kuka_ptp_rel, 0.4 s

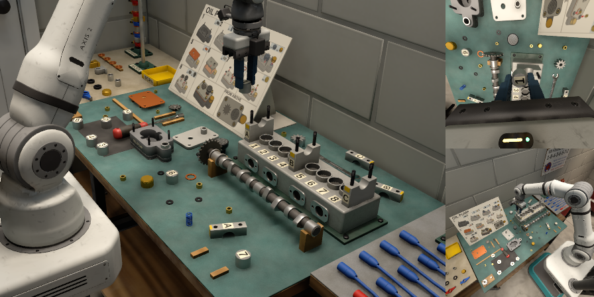R joints -13 28 92 0 61 95, 607 127 214, 0 0 -100, 99 15 0, 29. Torso joints 483. Base. Camera -136 -857 709, 50 72 -48, 83 -56 1

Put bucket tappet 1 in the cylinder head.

PTP_REL {A1 5.26, A2 4.48, A3 -0.69, A4 -0.39, A5 -3.85, A6 1.40}
GRIP(20.5)
